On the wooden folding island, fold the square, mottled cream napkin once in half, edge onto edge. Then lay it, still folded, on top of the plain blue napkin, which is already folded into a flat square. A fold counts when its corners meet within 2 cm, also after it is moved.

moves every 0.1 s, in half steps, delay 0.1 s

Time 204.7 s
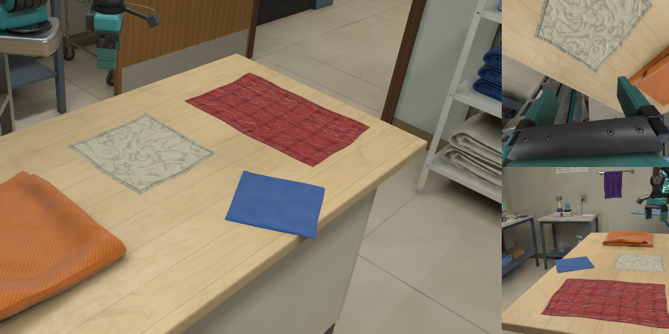C533 R435648574500600500506500400094e390552618

hold
R500504500
R500516500e500518500
R500534500e500536500
R500548500e500546500
R500556500e503548496
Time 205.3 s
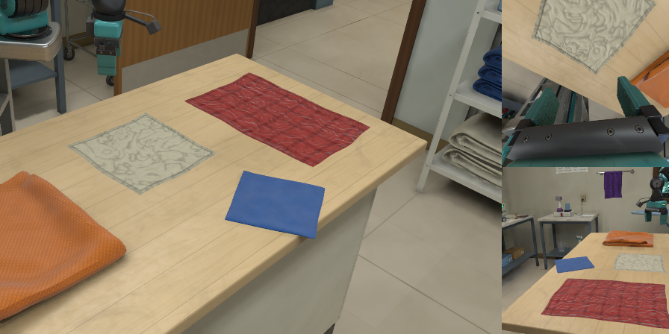C533 R435653574500600500506500400094e390555618

R500554500e504546498
R500546500e502544500
R500540500e498542502
R500542500e498542500
R500538500e498542502
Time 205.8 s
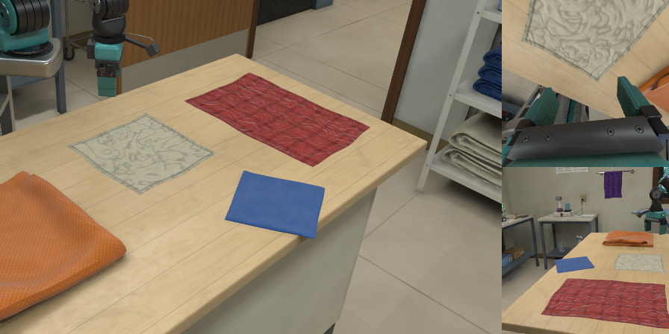C533 R435666574500600500506500400094e391567617

R500526500e495536507
hold
hold
hold
hold
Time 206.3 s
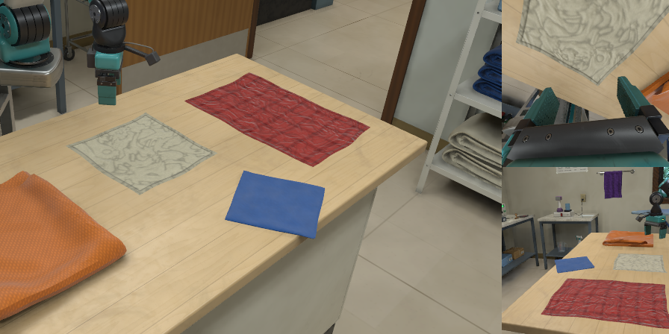C533 R435670574500600500506500400094e390574618

hold
R508502501500512500460
R522504501500526500460
R540508499500544500470
R554512499500558500500
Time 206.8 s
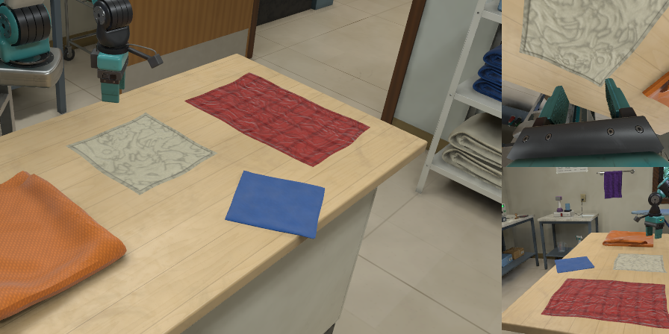C533 R438671574500600500494500400054e391575617

R568514499500568500500
R578516498500572500500
R584520497500572500500
R591522498500574498500
R597528500500574498500
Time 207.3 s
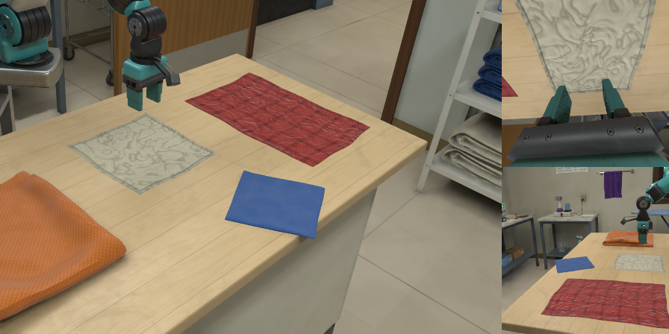C533 R458675574499600500436500423052e404581612

R601532499500572500500
R611542498500572500500
R611552498500568498500
R598564497500556498500
R586572497500544498500
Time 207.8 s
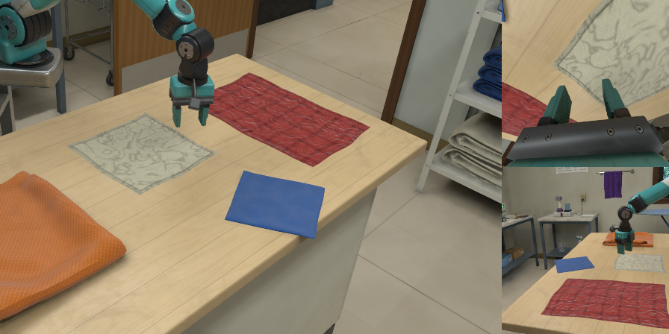C533 R485686573500600500403500475052e424596607

R560568498500526498500
R530550498500512498500
R510528501
R502510500
hold
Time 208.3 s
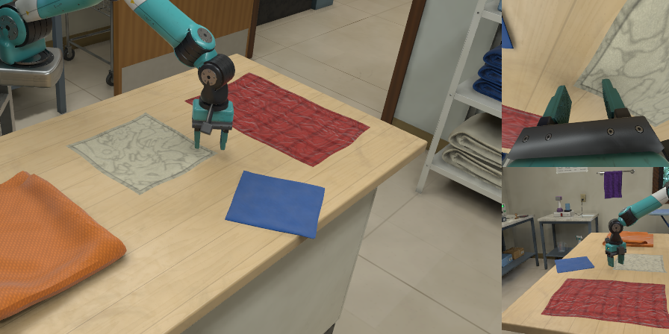C533 R496699573500600500400500492052e435611604

hold
R502510500498500502500
R502522500499498504500
R502526500
R500518500
R500514500
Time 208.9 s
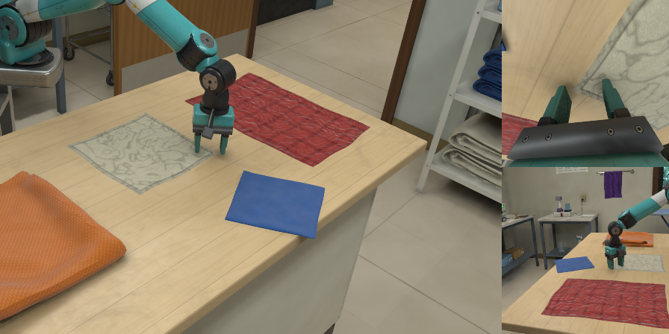C533 R496703573498600500400498491052e437613603

R500510500
hold
R500504500
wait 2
R500504500500500500460
R500506500500500500460
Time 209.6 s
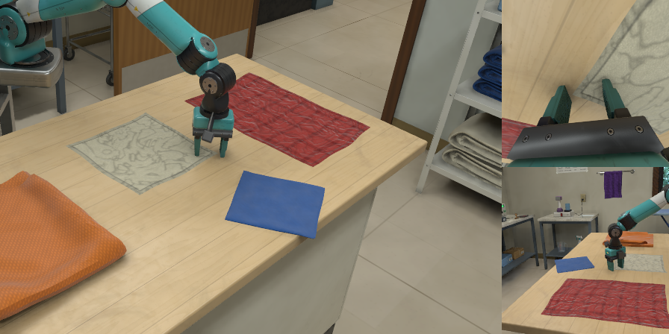C533 R496704573498600500400498491051e438614603

R502506500500500498460
R502506500500500498490
R500506500500500500495
hold
hold
